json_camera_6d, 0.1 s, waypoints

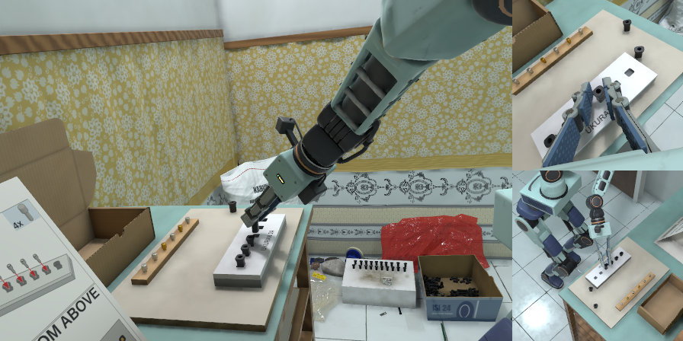R 1 81 800, -46 54 71, 69 -28 66, 20. Base. Camera 396, -11 -95 -29
{"arm": {"position": [0.001, 0.081, 0.800], "rotation": [-0.557, -0.795, 0.242, 0.691, -0.282, 0.665], "gripper": 0.020}, "base": [0.000, 0.000, 0.000]}

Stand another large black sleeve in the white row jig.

{"arm": {"position": [0.002, 0.091, 0.802], "rotation": [-0.562, -0.793, 0.236, 0.683, -0.284, 0.673], "gripper": 0.000}, "base": [0.000, 0.000, 0.000]}
